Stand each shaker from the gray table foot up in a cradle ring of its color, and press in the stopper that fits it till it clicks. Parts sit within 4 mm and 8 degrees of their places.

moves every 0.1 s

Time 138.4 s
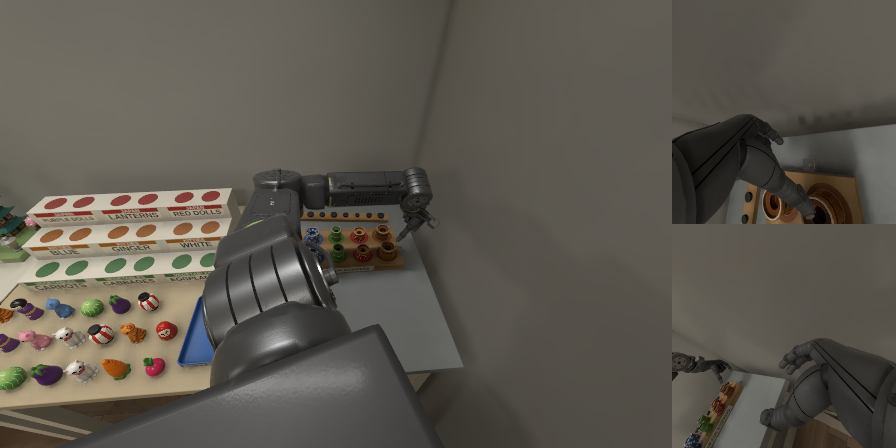C545 R561622255458514590589525538055t512506604i520573606m506573605r491534555l482532550e543609133 L552635386476597496429480432049t512506604i512425601m505464563r492466555l482467550e472580355 E569544

L475502568505476487500i501509490e490497499
L475503570505475487500i501508495e496505498
L476508568505476488500i500503498
L477514563506477489500t498505491i500503499
L482525549505483492500t499501487i500502500
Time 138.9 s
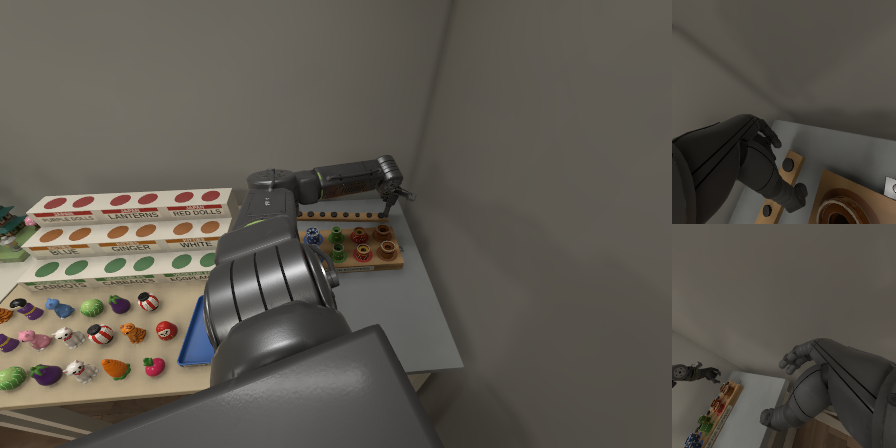C545 R561621255458514590589525538055t512506604i520573606m506573605r491534555l482532550e544609133 L543638413495600497454495412032t513494600i513435591m505464563r492466555l482467550e470581355 E569544

L487533533504489494500t500493490
L493534518502494497500t500496498
L497529508t500495500i501505499m500500499r500500499l500500499
L499519503t500498499i500500501m500500499r499500500l501500500
Lt500497497i500499500m500499500
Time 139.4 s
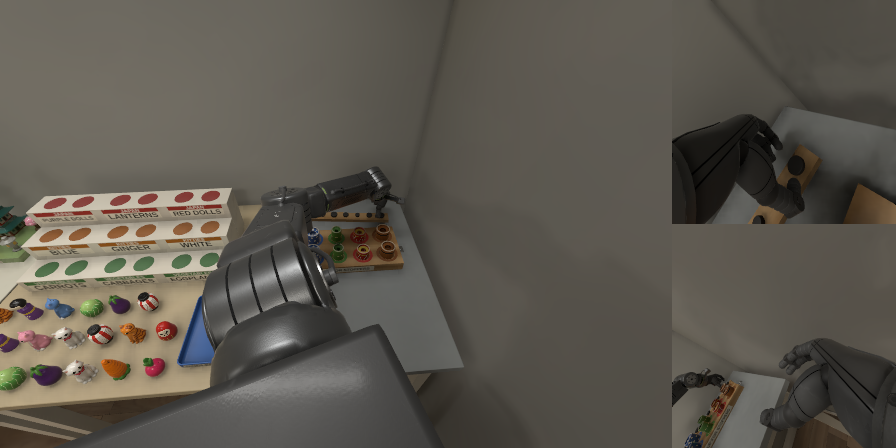C545 R561621255458514590589525538055t512506604i520573606m506573605r491534555l482532550e543609133 L540650423500600499463499407024t513488593i514439591m505463562r492466555l482467550e476589352 E569544

Lm500500501r500500501
Lt501497499
hold
Lt500498500
L499502498t500496500i500505500
L499507497t500496500
